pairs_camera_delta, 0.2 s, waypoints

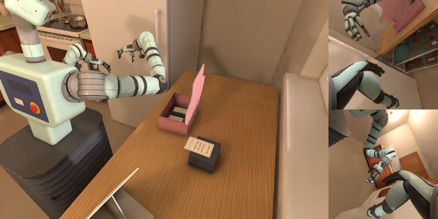R -230 -308 1130, -25 47 85, -95 -29 -12, 68, tips 13 -1 104, 18 79 106, 3 80 105. L -400 -243 1217, 11 64 76, -97 24 -6, 69, tips 12 1 104, 18 -80 106, 4 -80 105. Base. Camera 1497, -2 -77 -63

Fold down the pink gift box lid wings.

R: position x=+0 y=+1 z=-1 rotation rx=-0.2 ry=+0.1 rz=+0.1 grip=+1 thumb thumb_x=+0 thumb_y=+0 thumb_z=+0 index index_x=+0 index_y=+0 index_z=+0 middle middle_x=+0 middle_y=+0 middle_z=+0 | L: position x=+0 y=+0 z=+0 rotation rx=+0.0 ry=+0.0 rz=+0.0 grip=-1 thumb thumb_x=+0 thumb_y=-1 thumb_z=+0 index index_x=+0 index_y=+1 index_z=+0 middle middle_x=+0 middle_y=+0 middle_z=+0 | base forward=+2 left=+3 turn_left=-1.1
